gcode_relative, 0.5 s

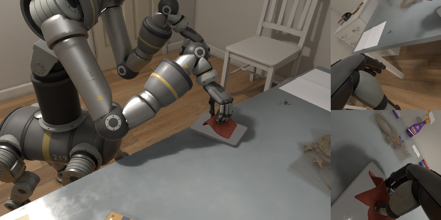R 668 -197 45, -5 -17 -98, 90 -43 3, 19, tips 13 21 105, 18 56 106, 3 50 106, -11 47 103, -23 48 92. L 566 76 114, 0 0 -100, -100 0 0, 81, tips 13 10 103, 18 -89 104, 3 -89 105, -11 -90 102, -24 -88 86. Camera 610 -921 559, -12 81 -57, 99 15 0

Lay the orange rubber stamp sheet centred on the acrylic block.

T1 G91 G1 X-0.1 Y0.1 Z-10.2 A0.0 B0.0 C-0.3 S80.6
T1 M100 (thumb) 0.2 -29.2 -1.7
T1 M100 (index) 0.0 26.8 -1.8
T1 M100 (middle) 0.7 34.4 -0.9
T1 M100 (ring) 0.3 33.9 -1.0
T1 M100 (little) 0.8 30.4 -4.0
